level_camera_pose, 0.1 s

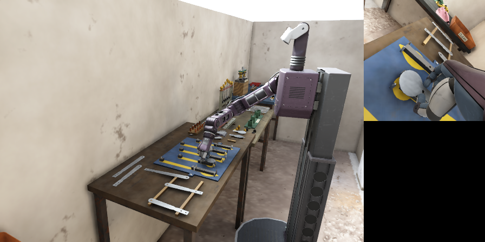R 135 610 1156, 0 100 3, -48 2 -87, 7, tips 15 25 90, 15 52 91, 5 37 56, -8 35 50, -18 34 46. Base. Camera 1462, 0 32 95, 100 -1 0
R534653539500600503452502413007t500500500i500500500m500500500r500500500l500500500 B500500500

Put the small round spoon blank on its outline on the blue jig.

R534654539499600502452501412000t500503499i500496498
